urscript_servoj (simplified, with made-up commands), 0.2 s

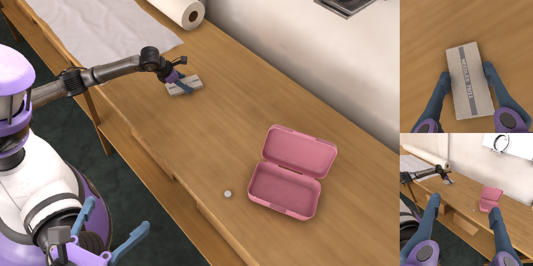R joints 120 116 -25 134 -37 83 23, 153 -325 391, 85 44 -29, 45 -89 -4, 100. L joints 61 25 -48 81 -137 76 22, 689 173 20, 58 -17 -80, -28 -96 0, 69. Torso joints 285. Camera 116 -606 970, 39 46 -80, 77 -64 0
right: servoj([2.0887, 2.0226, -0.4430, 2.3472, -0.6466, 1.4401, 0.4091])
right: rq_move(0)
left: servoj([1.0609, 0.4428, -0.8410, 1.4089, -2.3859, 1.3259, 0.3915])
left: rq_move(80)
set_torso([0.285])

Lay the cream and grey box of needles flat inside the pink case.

right: servoj([2.0908, 2.0243, -0.4452, 2.3467, -0.6458, 1.4408, 0.4073])
left: servoj([1.0856, 0.4167, -0.8494, 1.4382, -2.3915, 1.3716, 0.4267])
left: rq_move(93)
